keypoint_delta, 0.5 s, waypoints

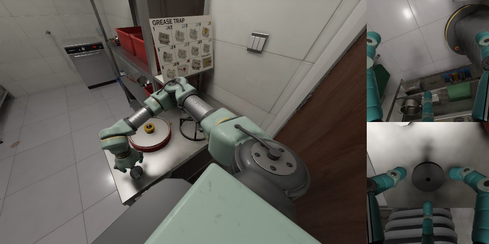R -228 564 252, 0 100 0, 99 0 13, 73, tips 0 -45 146, 38 22 146, -39 22 146. L -502 328 -62, 0 100 0, 69 0 73, 142, tips 0 82 147, 71 -41 147, -71 -41 147. Base. Head -47 45. Camera 599, 0 70 71, 100 0 0

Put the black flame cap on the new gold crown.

R500521500511500502490500499t500507500i495497500m505497500 L500500500500500500500500500 B500500500 E500500
